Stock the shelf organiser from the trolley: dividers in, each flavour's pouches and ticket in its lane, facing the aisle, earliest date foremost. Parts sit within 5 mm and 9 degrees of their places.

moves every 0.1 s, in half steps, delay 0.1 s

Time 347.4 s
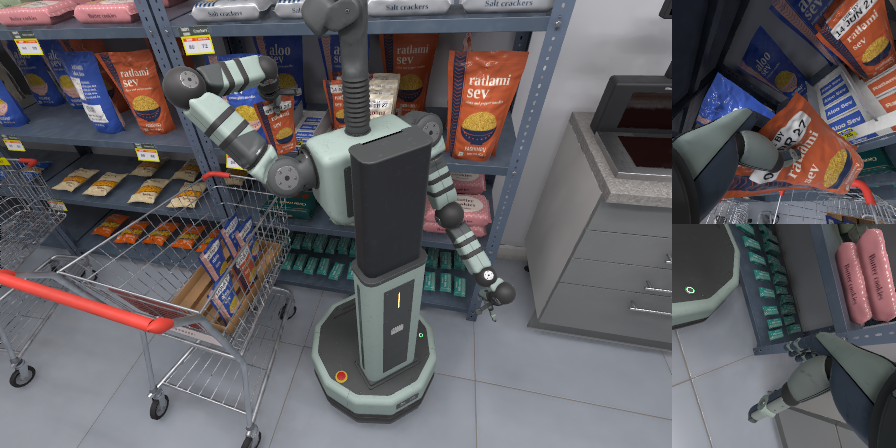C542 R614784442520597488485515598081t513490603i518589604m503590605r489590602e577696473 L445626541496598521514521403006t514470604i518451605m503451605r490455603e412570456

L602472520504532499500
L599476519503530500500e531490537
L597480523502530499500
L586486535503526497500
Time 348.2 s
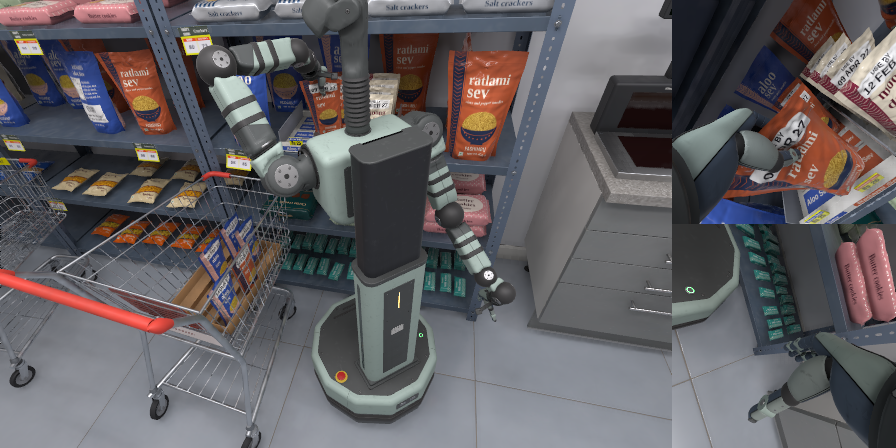C542 R615784442520597488485515598081t513490603i518589604m503590605r489590602e577696473 L482620557505597525478525406006t514470604i518451605m503451605r490455603e428567475

L524528563
L516532557
L513532547
L508530535
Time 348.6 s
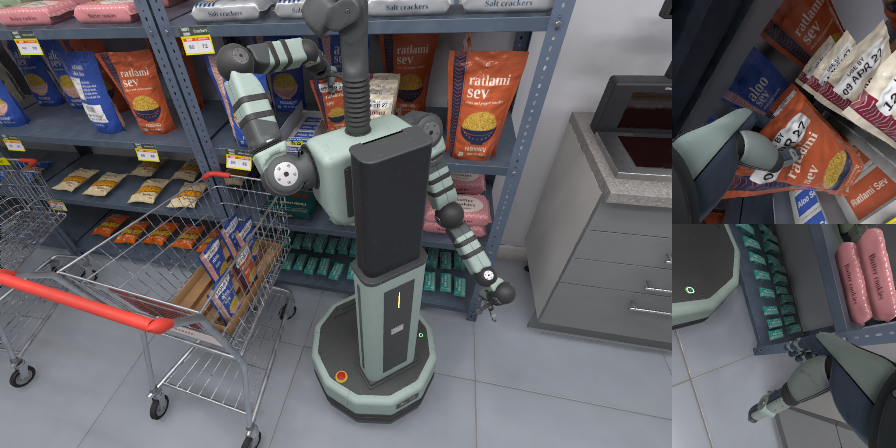C542 R615784442520597488485515598081t513490603i518589604m503590605r489590602e577696473 L488626570506597525477525406006t514469604i518451605m503451605r490455603e434571486

L506524523
L503516516
L502510509
L500502503
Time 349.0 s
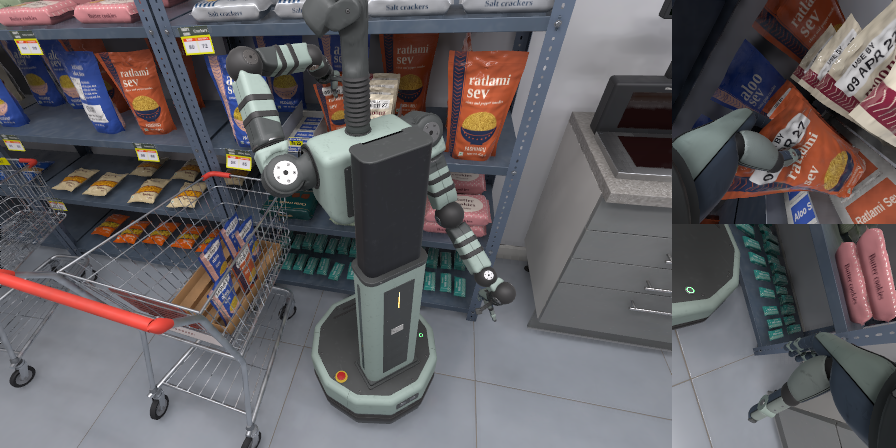C542 R615784442520597488485515598081t513490603i518589604m503590605r489590602e577696473 L489631576506597525477526406006t514469604i518451605m503451605r490455603e436574490

hold
hold
hold
L500498497500502500500
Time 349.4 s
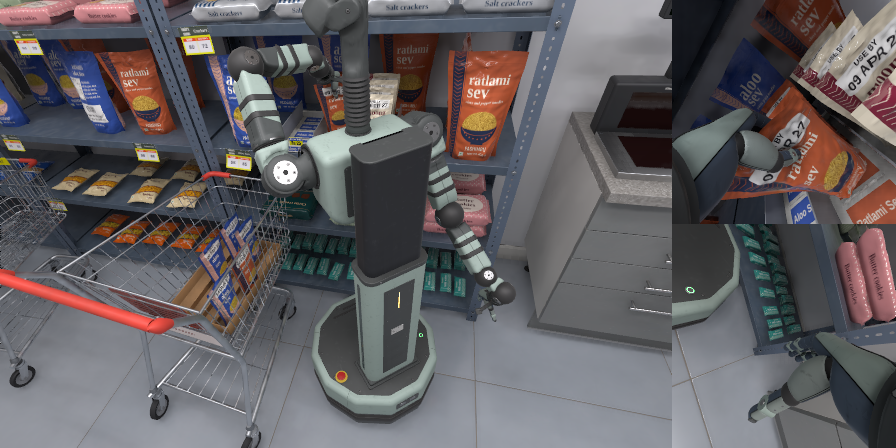C542 R615784442520597488485515598081t513490603i518589604m503590605r489590602e577696473 L489631576506597525477526406006t514469604i518451605m503451605r490455603e436574490

hold
hold
L496500498500502500500
L497502500500506500500
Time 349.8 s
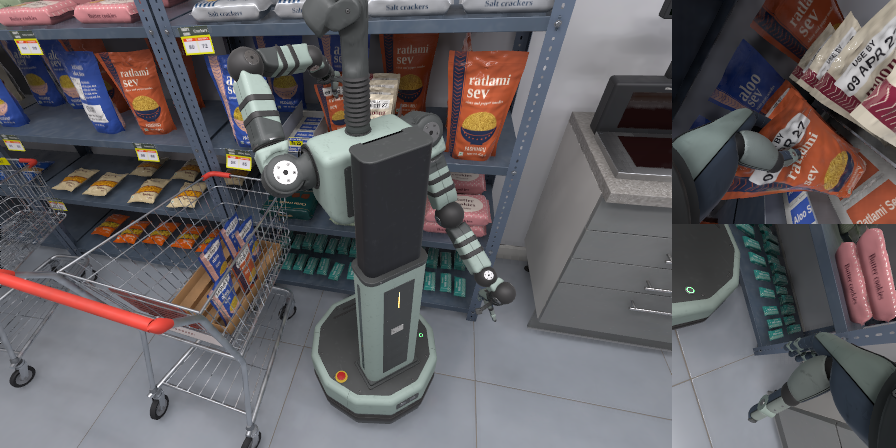C542 R615784442520597488485515598081t513490603i518589604m503590605r489590602e577696473 L489631576506597525476526406006t514469604i518451605m503451605r490455603e436574490

L496504501500508500500
L495504504500510500500
L495504504502514499500
L495508504502514499500
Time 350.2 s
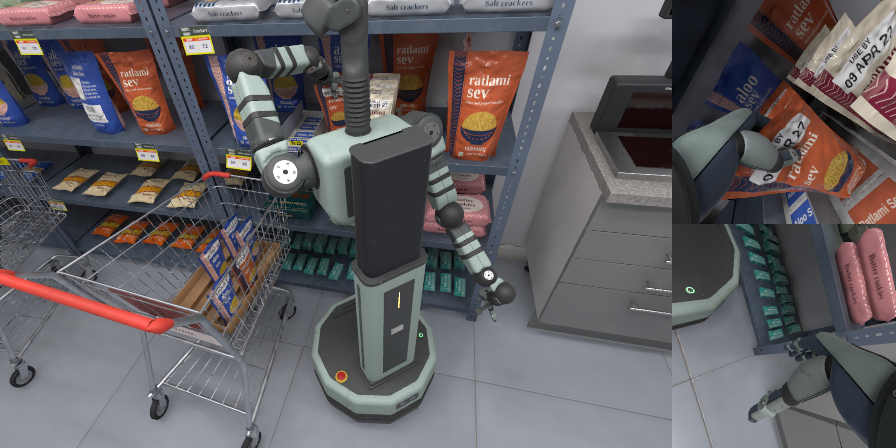C542 R615784442520597488485515598081t513490603i518589604m503590605r489590602e577696473 L489632577508597524470525408006t514469604i518451605m503451605r490455603e433576491

L494512502500512500500
L496514501500510500500
L500516500500508500500
L499516498500506500500
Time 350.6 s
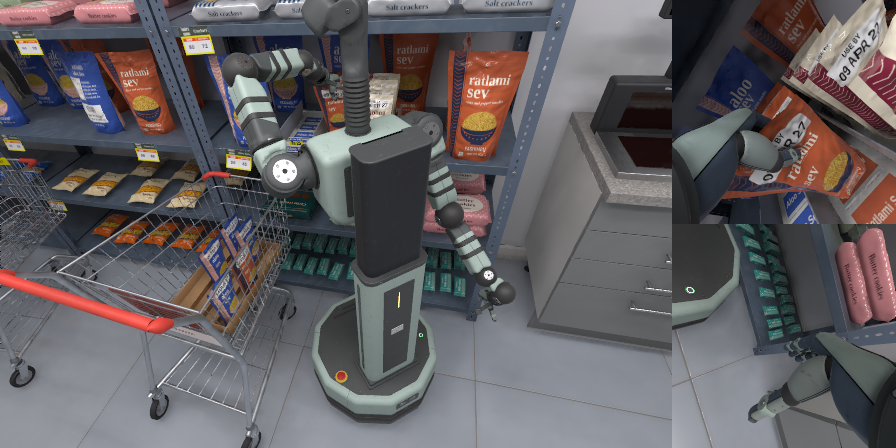C542 R614784442520597488485515598081t513490603i518589604m503590605r489590602e577696473 L488636578510597524462526411006t514470604i518451605m503451605r490455603e431578492

L499514498
L500512500
L504510502
L505506503
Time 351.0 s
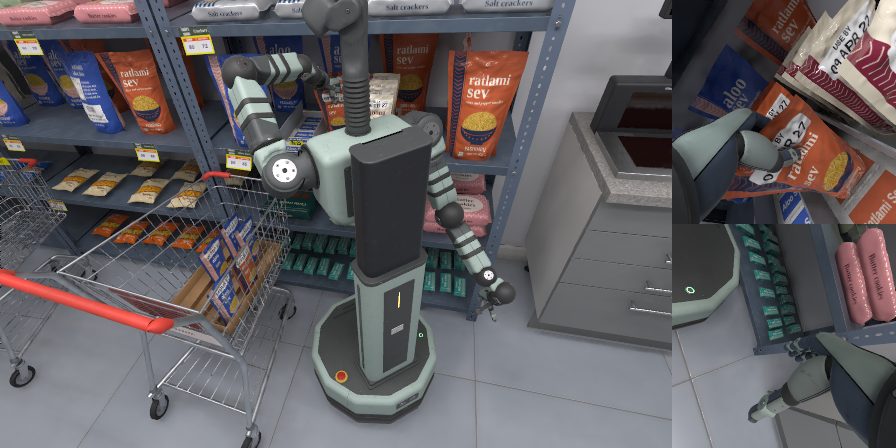C542 R614784442520597488485515598081t513490603i518589604m503590605r489590602e577696473 L488639578510597523460526412006t514469604i518451605m503451605r490455603e431580494

L507504505
L507502505
L507500505
L505500503
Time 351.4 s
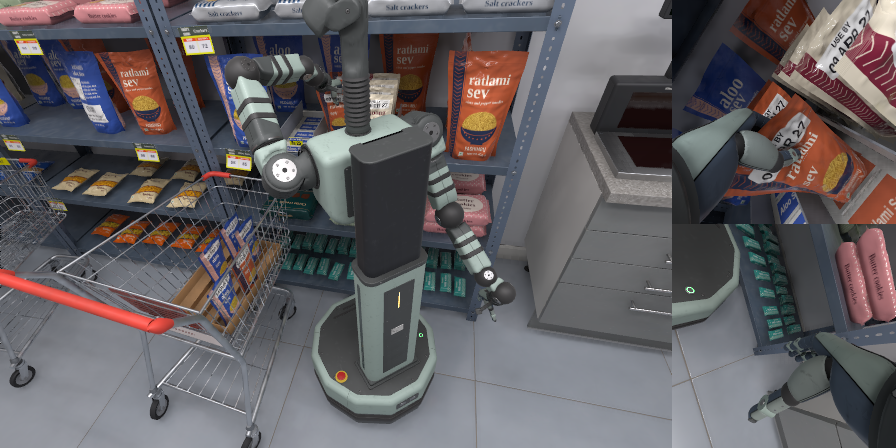C542 R615784442520597488485515598081t513490603i518589604m503590605r489590602e577696473 L490640580510597524460526412006t514469604i518451605m503451605r490455603e432581495

L504500502
hold
hold
hold
